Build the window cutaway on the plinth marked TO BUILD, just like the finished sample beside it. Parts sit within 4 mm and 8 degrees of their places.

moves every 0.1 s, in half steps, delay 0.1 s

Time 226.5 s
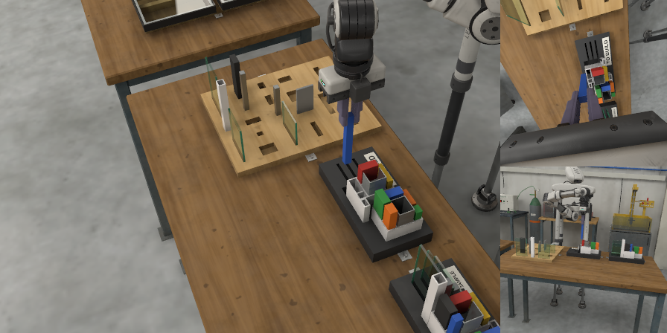C547 R536706458499600502594500535014e538663546

R523562472
R509552489
R503538497
R500518500
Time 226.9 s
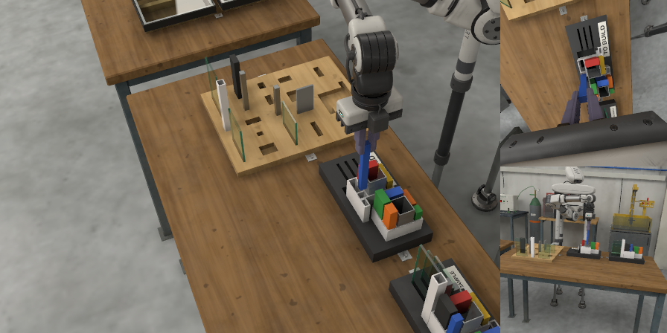C547 R539715454499600502594500535014e536667544

R500506500
hold
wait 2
R500504500
R500510497
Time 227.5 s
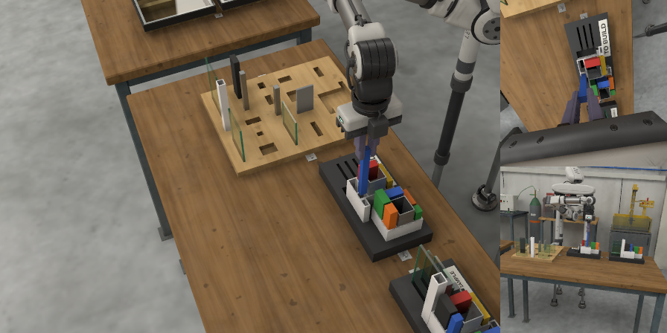C547 R539717454499600501594500535014e535668544

R500512497
R499512499
R500510500
R500510500
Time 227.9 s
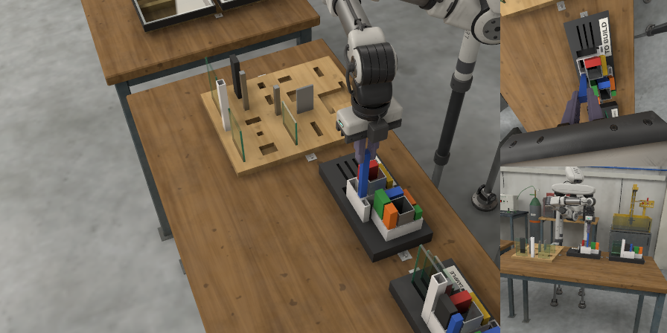C547 R539720454499600502594500535014e535669543

R500508500
hold
hold
R500512500
R500524500e498504504
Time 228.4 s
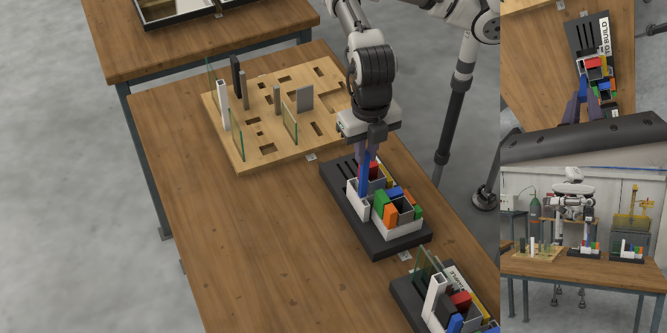C547 R539720454499600501594501535014e535670543

R500542500e496512504
R499556501e493520504
R499566501e490528504
R500568500e490530504
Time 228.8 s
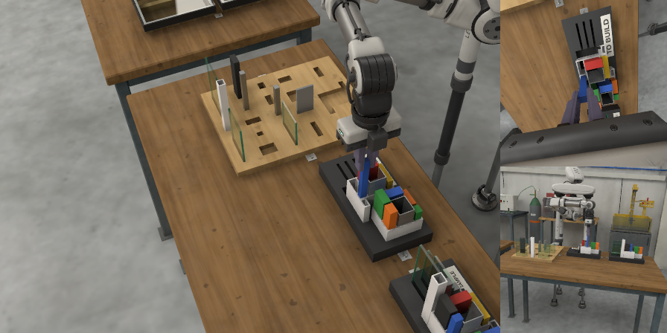C547 R539728454499600501594501535014e534672544

R500568500e490530501
R500566500e492528499
R500556500
R500542500500500500500
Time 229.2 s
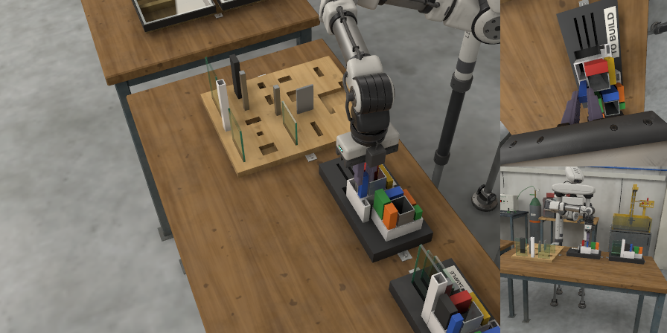C547 R539738454499600501594501535014e532677544

R500516500
R499502501
R499500501
hold
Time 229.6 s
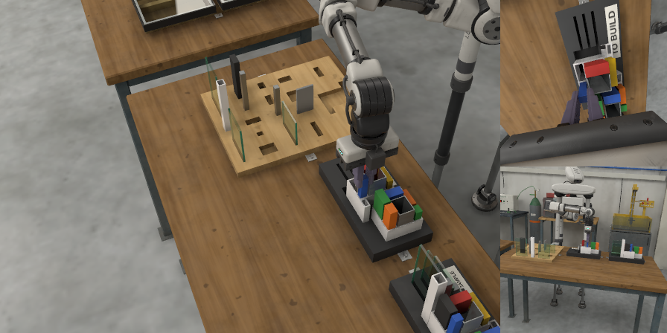C547 R539738454499600501594501535014e532677544

R500500500
hold
hold
R500500500500500500510
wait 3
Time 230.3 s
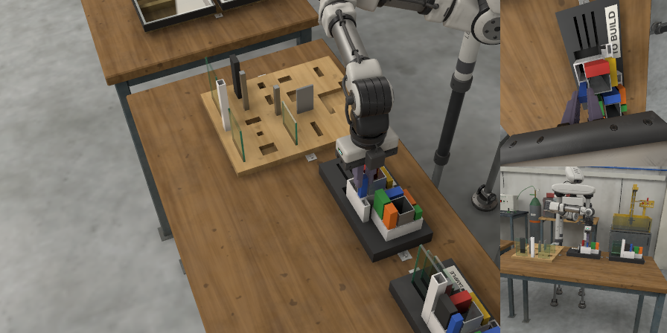C547 R539738454499600501594501535019e532677544

hold
hold
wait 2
R500488500
R499472501500500500505
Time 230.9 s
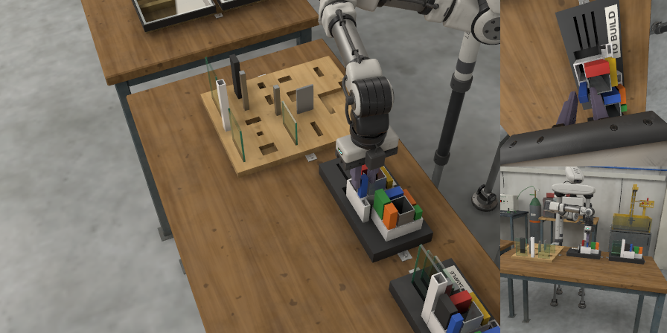C547 R539736454499600501594501535024e532677544

R494450508e508474509
R486436520e511468522
R467438548e513472548
R451454575e511488573
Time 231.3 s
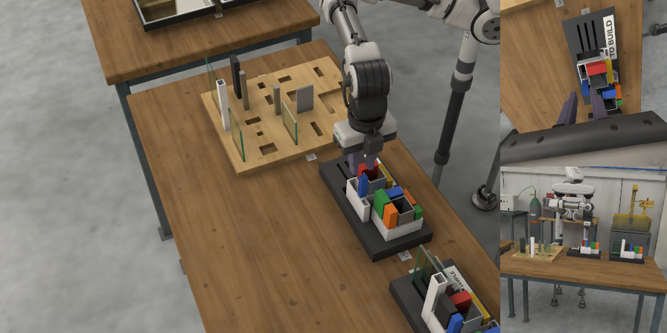C547 R534725460499600501594501535029e534672549

R439476591e512500586
R436492597e513508587
R436500597e516512585
R436500597e519512579
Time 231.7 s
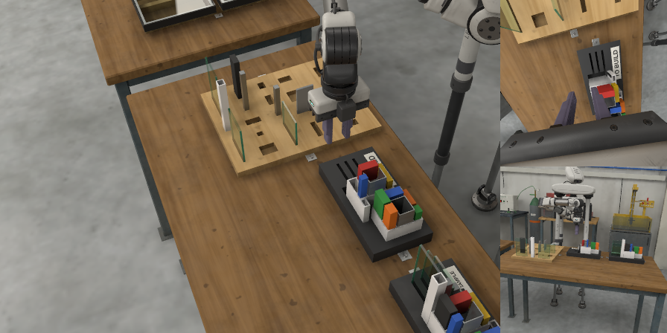C547 R523723477499600501594500535029e537673566

R436500597e521512572
R436500597e523512568
R436500597e524512564
R436500597e525512558
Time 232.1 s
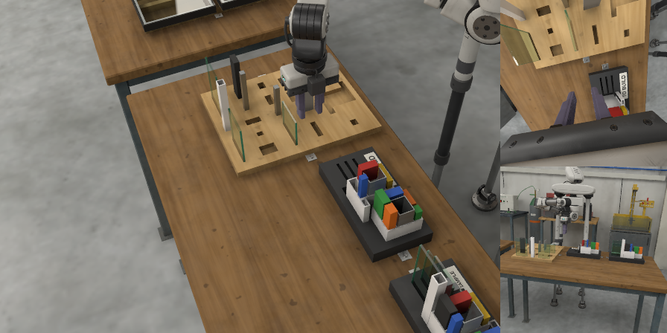C547 R509723499500600501594500535029e542675581

R436500597e525510553
R436500597e523512547
R436500597e520514541
R436500597e519510534
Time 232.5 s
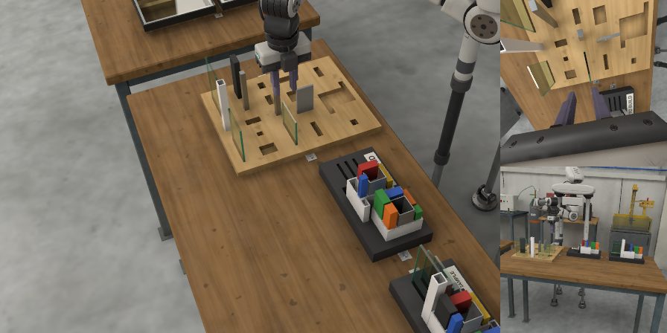C547 R496723518500600501594500535029e546678591

R436500597e518510529
R436500597e514512525
R437500595e512506519
R437502595
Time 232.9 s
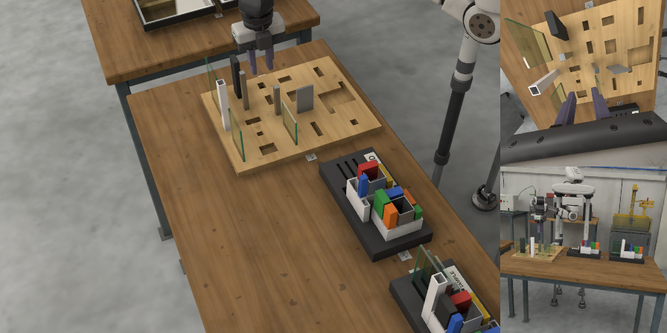C547 R485722535500600501594500535029e549680596

R437506595
R439514594e498512504
R448530580501500499500
R459542560
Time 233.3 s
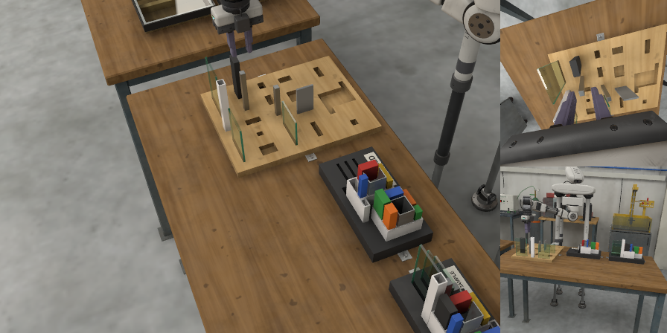C547 R472726555501600501594499535029e550683597

R475544532
R489536515
R500520503
hold
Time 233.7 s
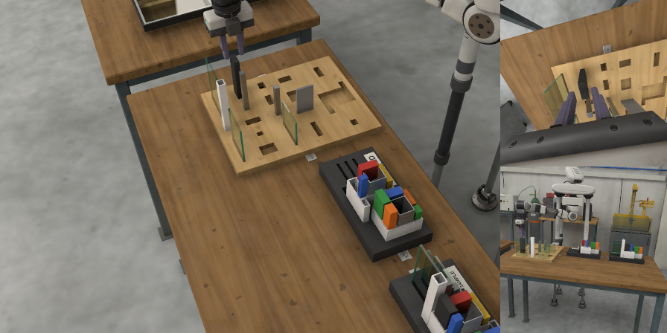C547 R469732558501600501594499535029e549687598

hold
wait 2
R499504499
R499512499
R499522499501500501500
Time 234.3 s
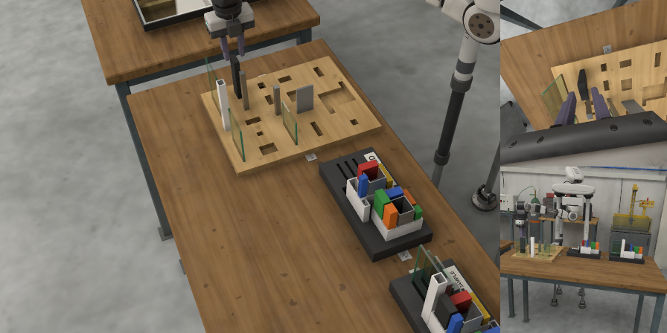C547 R469733558501600501594499535029e549688598

R500528500e501508504
R500524500e500506503
R500516500e503502503
R499508499
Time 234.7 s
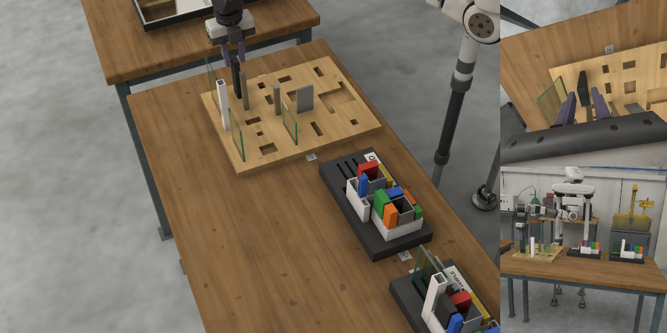C547 R469738558500600502594499535029e549689599

R500504500
hold
R500500500500500500471
hold
hold
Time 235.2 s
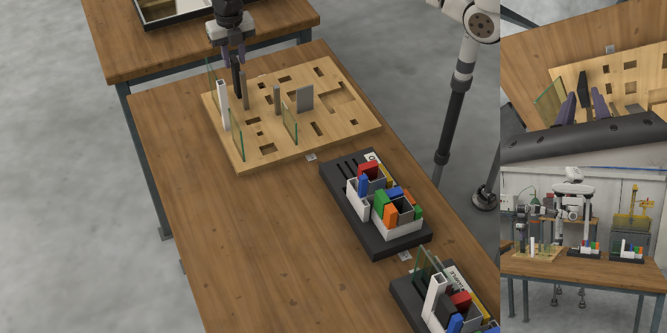C547 R469738558500600502594499535024e549689599

hold
hold
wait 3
R500488500
R500472500
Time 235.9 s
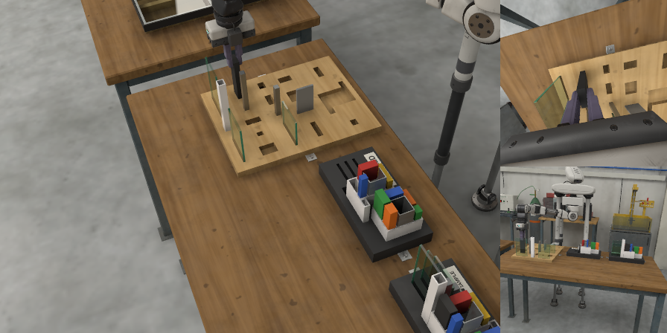C547 R469738558500600502594499535014e549689599

R500446500
R500424500
R501402501e502450485
R501390499e501440477
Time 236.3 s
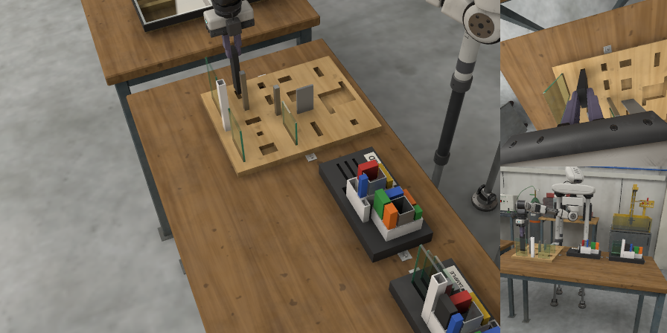C547 R469726557500600502594500535014e549683597

R509388489e503442476
R517398474e499450474
R534422448e504460483
R550446424e508470491
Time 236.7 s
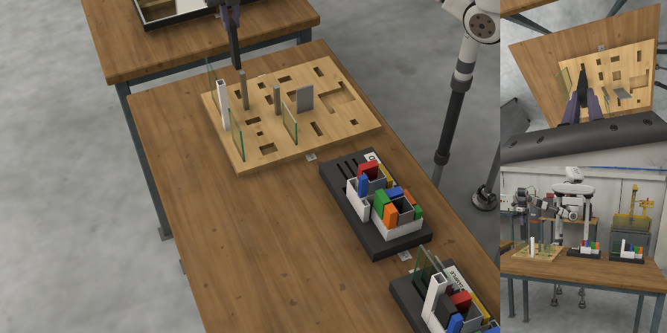C547 R472705554500600502594500535014e550672592

R561474409e507480496
R564488406e504486496
R565498405e498492491
R564498403e497490487
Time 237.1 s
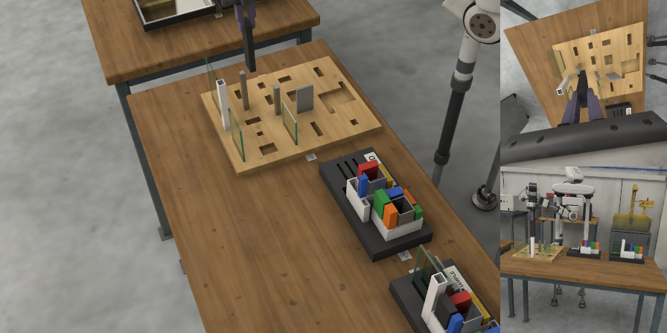C547 R484700536499600502594500535014e550669591

R566498402e494488481
R565498405e492486475
R565498405e489488472
R564498403e488484465
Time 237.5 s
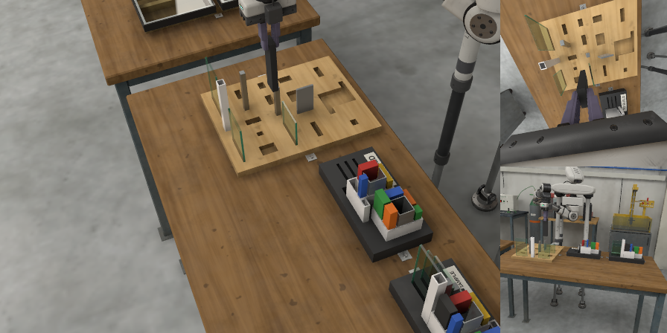C547 R497700517499600502594500535014e549666586

R564498403e486484459
R565500405e484486455
R565498405e485484449
R565498405
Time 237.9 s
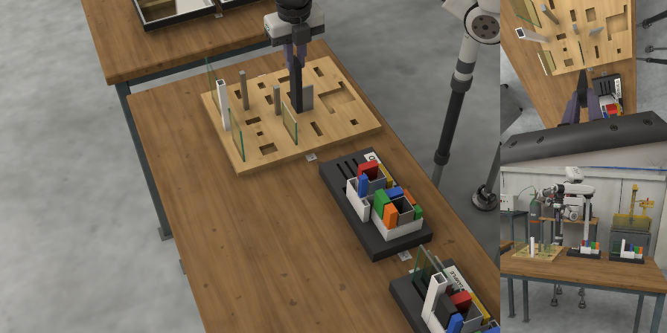C547 R510700498499600502594500535014e545662576

R565498405e471506437
R567498404e470510430
R564502403e478502426
R564506406e488490426
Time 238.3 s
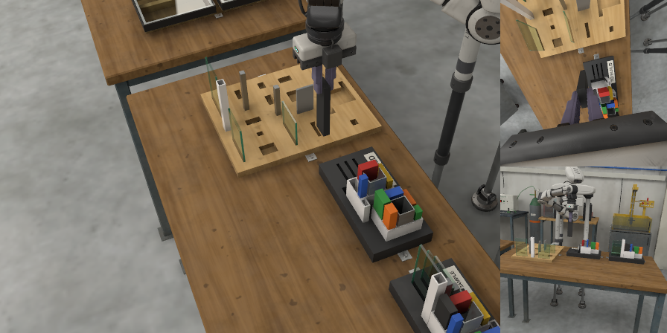C547 R525699476499600502594500535014e540662562

R559524413e489496433
R551546425e478524439
R533566450e471552459
R517570474
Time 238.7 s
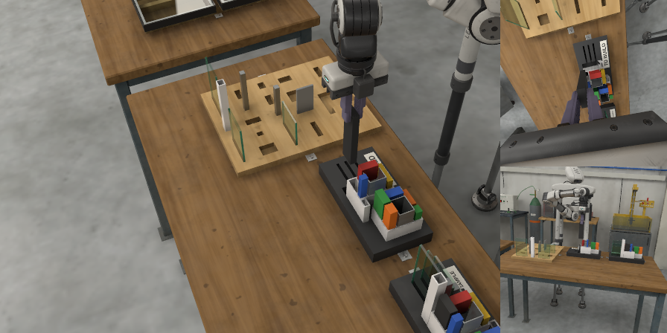C547 R536707461499600502594500535014e537666550

R506558492
R501538499499500501500
R500518500
hold
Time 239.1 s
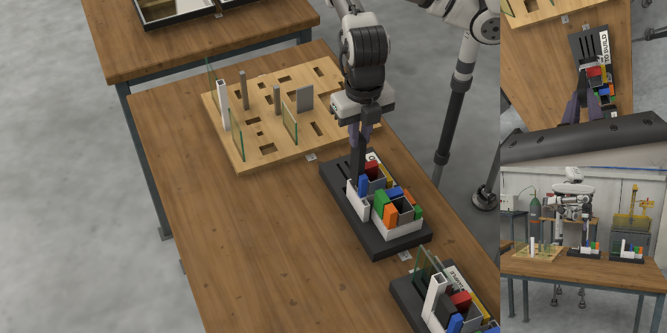C547 R536716460499600502594501535014e534671550

hold
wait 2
R500504500
R500510500
R500512500
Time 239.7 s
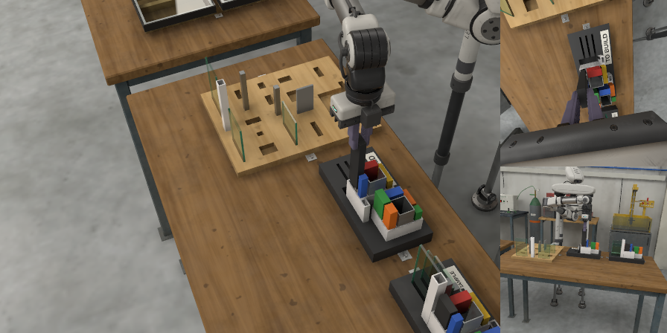C547 R536717460498600502594501535014e534672550

R500512500
R501512501
R501512501
hold
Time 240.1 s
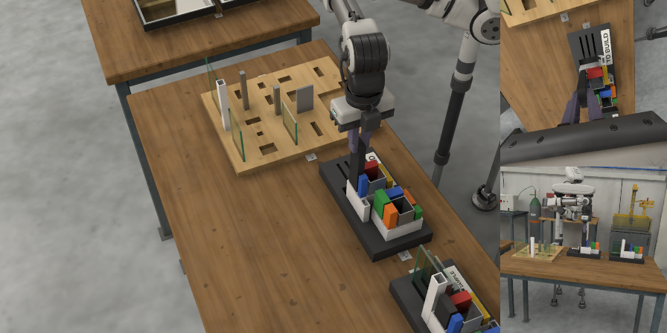C547 R536720461498600502594501535014e534673550

hold
hold
R500510500
R500522500
R499540499e496514501
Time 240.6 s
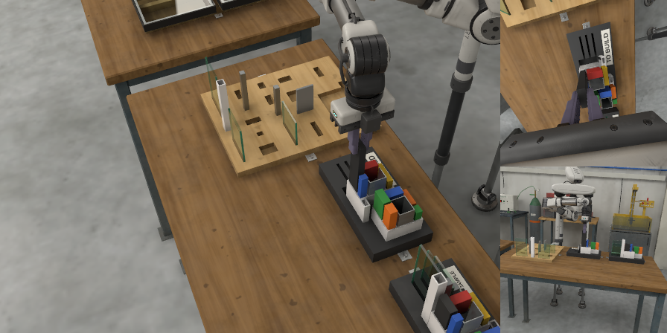C547 R536720461498600501594501535014e534673550

R499560499e493524504
R497574497e491530502
R497578500e490534501
R499578499e490534501
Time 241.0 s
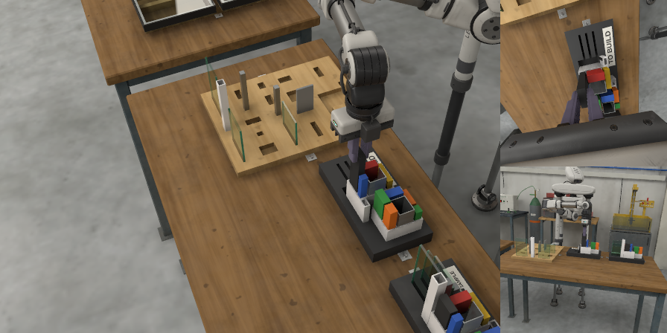C547 R536729461498600501594501535014e533677550

R499576499e491534502
R499568499e493530501
R499554499
R497524500
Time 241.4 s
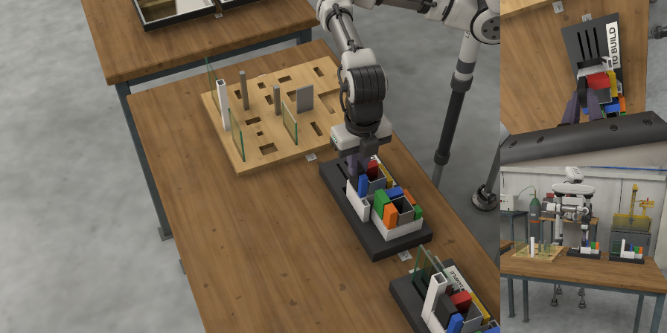C547 R536737461498600502594501535014e531681550

R497504500
R497500500
hold
R500500500
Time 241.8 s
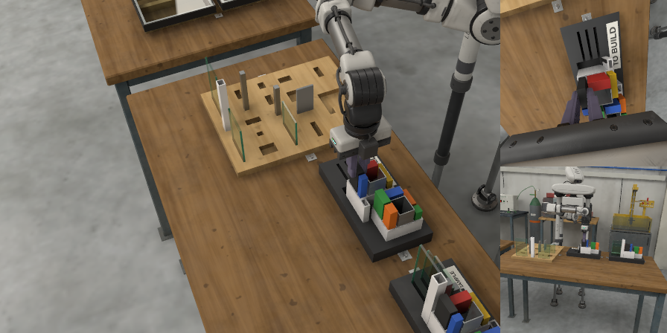C547 R536737461499600502594500535014e531681550

hold
hold
R500500500500500500510
hold
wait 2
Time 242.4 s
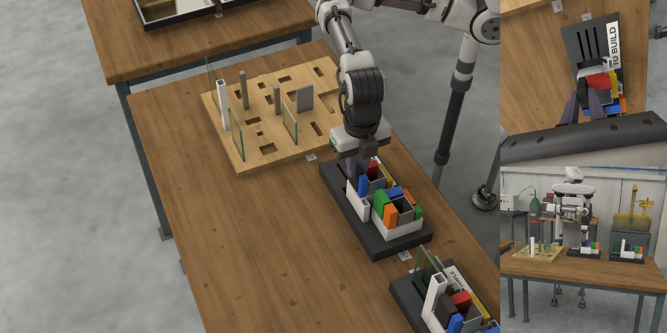C547 R536737461499600502594501535024e531681550

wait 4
R500490500
R499476501500500500535
R498454507e508472506
R495440518
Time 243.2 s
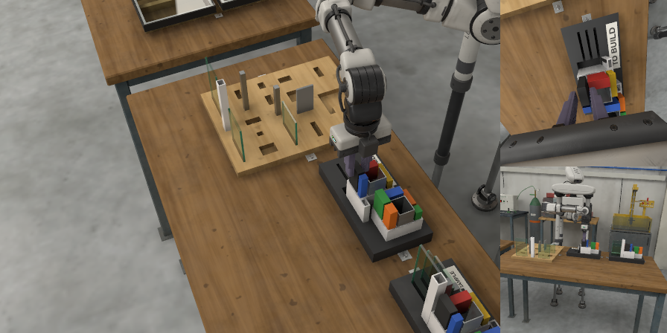C547 R536733461499600502594501535024e532679551

R486438547
R475452578
R470476596e520498595
R468498603e524508599
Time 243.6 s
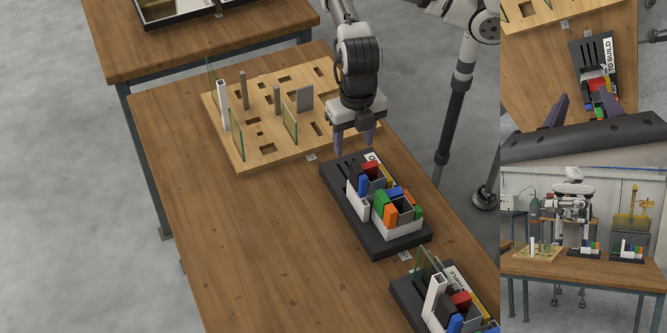C547 R533723472499600502594501535059e535676564

R468512603e527516597
R469518604e531522595
R468520603e535524591
R469522604e540526588
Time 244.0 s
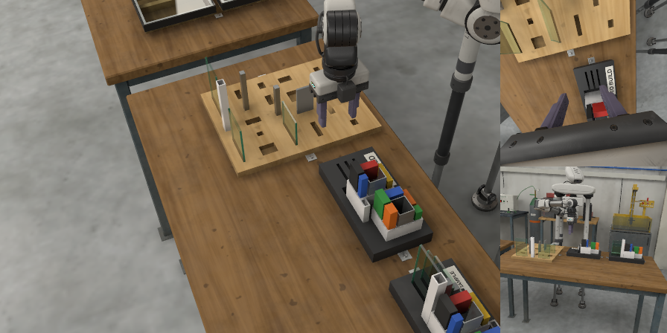C547 R526726495499600501594500535059e541680583

R468522603e543524582
R468520603e547526581
R471520603e549526574
R471522603e551524567
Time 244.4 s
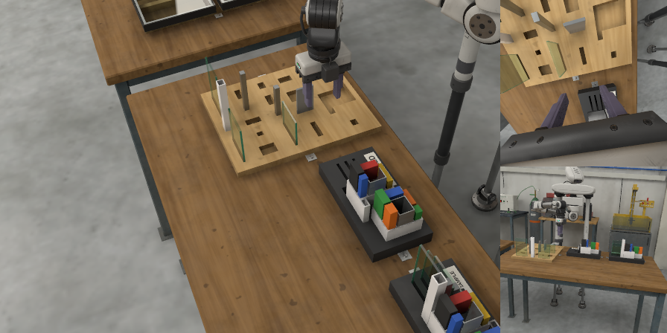C547 R520730516500600501594500535059e551685600

R468522603e553524563
R470526599e550524554
R475536583e543530545
R482544561e532530533
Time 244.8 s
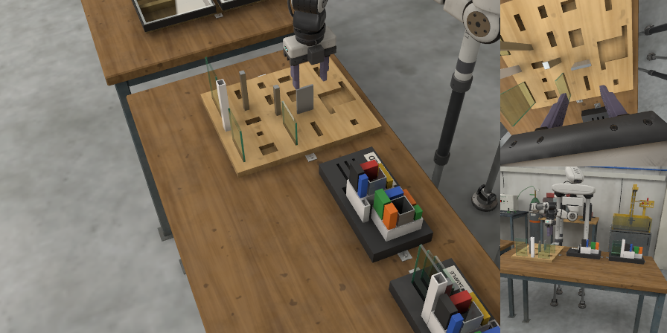C547 R514736535500600501594500535059e561690611

R489542533e516522515
R495532512
R500516503
hold
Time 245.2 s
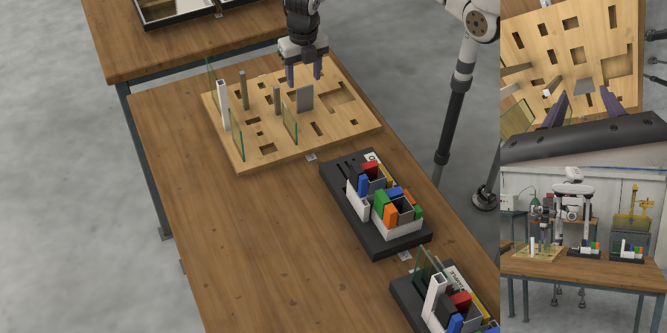C547 R512742540500600502594499535059e563694613

R500500500
hold
hold
R500506500
R500514500
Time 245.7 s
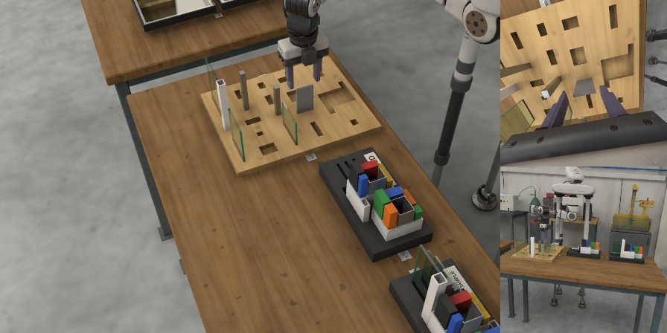C547 R512743540500600502594500535059e563694613

R500524500
R500530500
R500528500
R500520500
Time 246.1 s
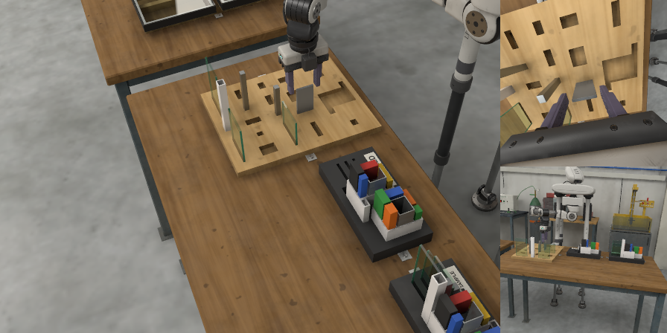C547 R512748540500600502594500535059e563697614

hold
hold
R500500500
R500500500499502499460
R500500500499500499460
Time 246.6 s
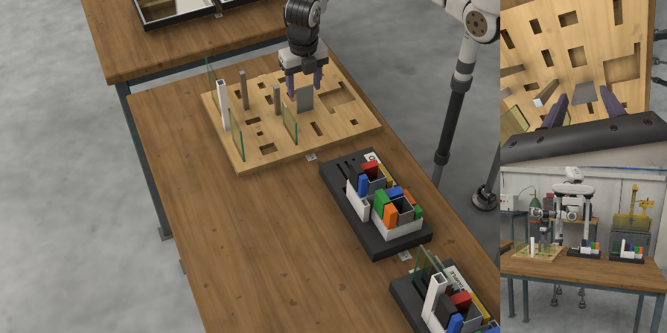C547 R512749540500600501594499535059e563698614

R500500500500500500460
hold
hold
hold
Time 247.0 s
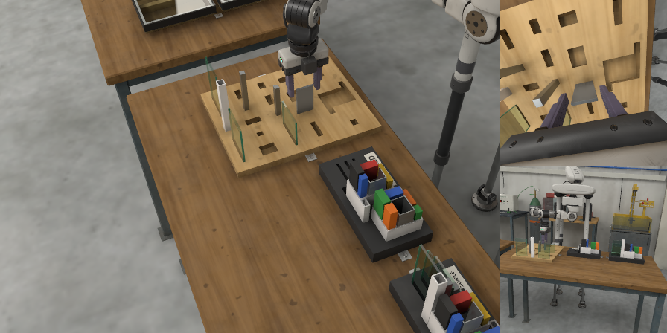C547 R512749540500600501594499535059e563698614

hold
R500500500500500500460
R500500500500500500490
R500500500500500500490
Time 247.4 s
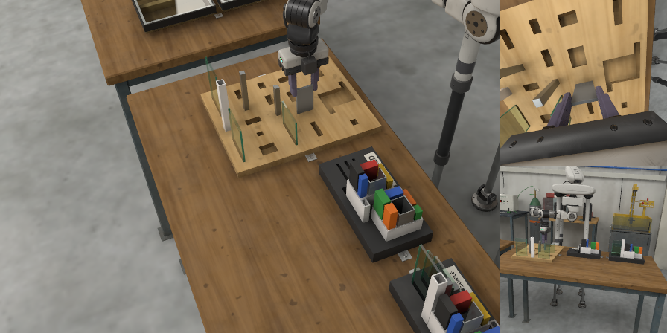C547 R512749540500600501594499535044e563698614

R500500500500500500490
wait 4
R500490500
R500476500
R501452499e498468494
R503434492e496458493
R512426468e485458484
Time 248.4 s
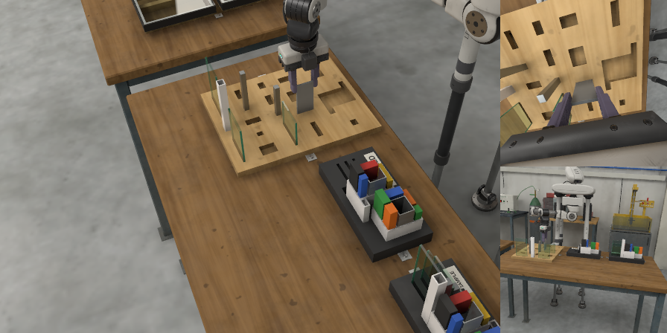C547 R513741539500600502594499535044e563693613

R523430442e471458467
R533444420e461464459
R537458409e455466449
R539466405e453470443
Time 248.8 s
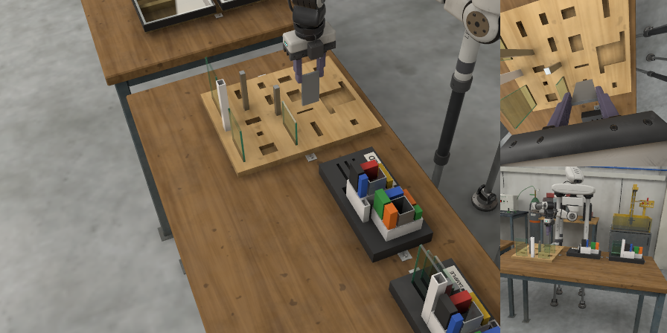C547 R518729525500600502594500535044e556685605

R540468403e454464436
R540466403e457464434
R540466403e458466428
R539466402e459468424
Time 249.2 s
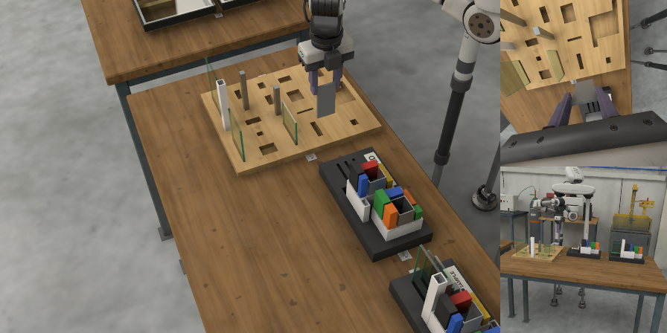C547 R525723508500600502594500535044e547678592

R539468402e464466420
R540474403e468468416
R540484403e470474415
R539508405e471486413
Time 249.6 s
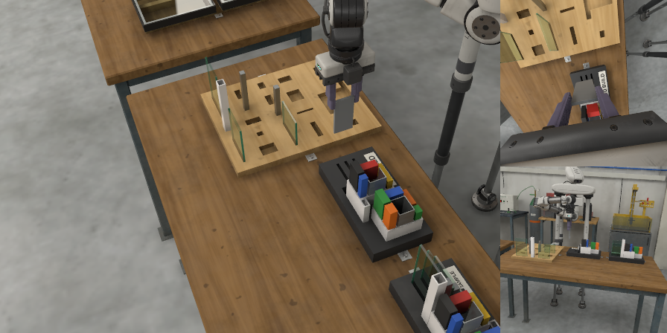C547 R534717486499600502594500535044e540672575

R537534412e472500420
R525564435e477518443
R515580460e481530466
R507584483e485536486
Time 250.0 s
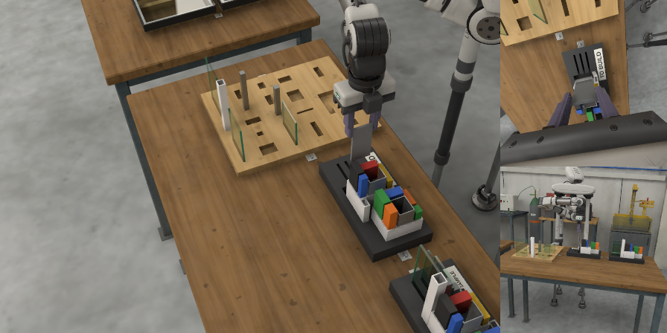C547 R540728472499600502594500535044e535674562

R503574495e489534496
R500554500e493524501
R500536500
R500516500
